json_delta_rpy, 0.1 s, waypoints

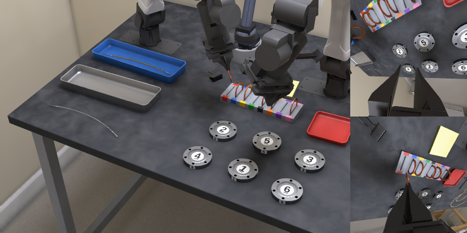R 219 51 106, 6 32 -95, -52 82 24, 1. L 338 214 144, 10 -42 -90, 59 75 -29, 34. Camera 1346 611 957, -65 -43 -63, -51 86 -5

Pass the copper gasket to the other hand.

{"right": {"position": {"x": 6.4, "y": 2.1, "z": 2.9}, "rotation": {"roll": 3.9, "pitch": -2.0, "yaw": 6.3}, "grip": 0.00}, "left": {"position": {"x": -10.8, "y": -11.5, "z": 4.7}, "rotation": {"roll": -3.4, "pitch": -3.6, "yaw": -6.0}}}
